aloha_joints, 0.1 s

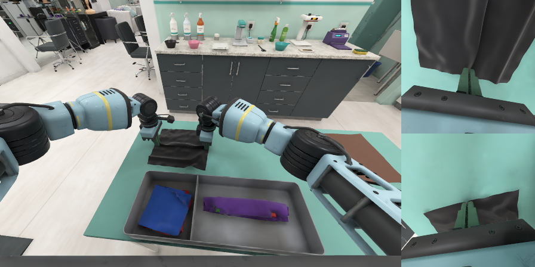R joints 96 5 -80 58 -110 87 152, 590 -29 840, 1 0 -100, -98 18 -1, 2. L joints 112 25 -110 66 97 -70 -57, 611 201 840, 0 -1 -100, -99 12 0, 2. Torso joints 434. Base. Head 0 46. Camera 180 0 1346, 70 0 -72, 0 -100 0
[1.946, 0.435, -1.912, 1.145, 1.701, -1.228, -0.997, 0.02, 1.676, 0.088, -1.399, 1.008, -1.912, 1.520, 2.651, 0.02, 0.434, 0.000, 0.000, 0.000, -0.001, 0.801]

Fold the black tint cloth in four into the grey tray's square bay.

[1.985, 0.445, -1.891, 1.165, 1.708, -1.270, -0.983, 0.03, 1.712, 0.112, -1.390, 1.074, -1.897, 1.556, 2.617, 0.03, 0.434, 0.000, 0.000, 0.000, -0.001, 0.801]
